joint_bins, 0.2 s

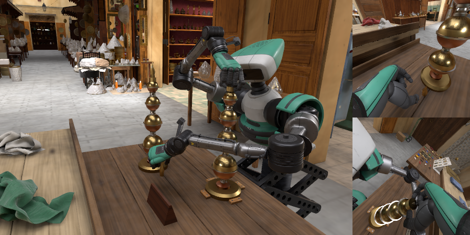R joints 132 10 -56 90 113 -88 -1, 385 120 404, 1 -1 -100, -7 100 -1, 19, tips 16 23 106, 17 70 108, 6 44 71, -10 41 61, -21 39 56. L joints 108 38 -92 97 95 -37 36, 586 -48 90, -29 -49 -82, -86 50 1, 21, tips 15 -21 125, 15 -72 125, 6 -43 74, -10 -40 66, -21 -39 60. Torso joints 68. Base. Camera 950 877 578, -41 -87 -29, -91 42 2

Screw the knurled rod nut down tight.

126 110 128 94 159 106 48 50 128 128 128 128 128 128 128 127 129 128 128 129 128 128 129 128 128 128 128 128 128 128 56 128 128 128 128 128 128 128 128 128 128 128 128 128 128 128 128 128 128 128
